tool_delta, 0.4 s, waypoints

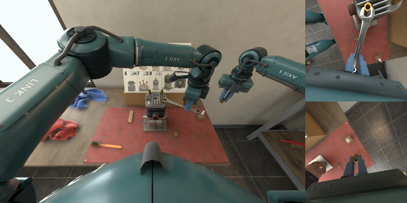R 362 362 371, 0 100 0, 94 0 -35, 12. L 154 334 290, 0 100 -3, 49 2 87, 12. Base. Head 0 46. Camera 592, 0 72 70, 100 0 0

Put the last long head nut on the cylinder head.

R500500500500500500488 L508497500500500498488 B500500500
